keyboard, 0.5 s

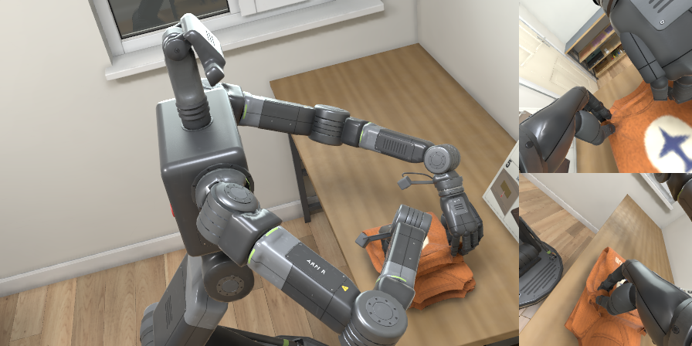R 121 1087 1038, 1 100 -4, -17 4 98, 4, tips 17 32 125, 22 51 126, 9 51 127, -12 45 121, -28 49 109. L 271 1087 1048, 1 100 -4, -17 4 98, 5, tips 16 -29 124, 22 -49 125, 4 -48 126, -13 -47 121, -27 -49 109. Base. Camera 1174, -11 59 80, 98 19 0

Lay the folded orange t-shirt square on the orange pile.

R> a1 r11 w4 k12 l2 x4 L> a1 r11 w5 k12 l2 x5
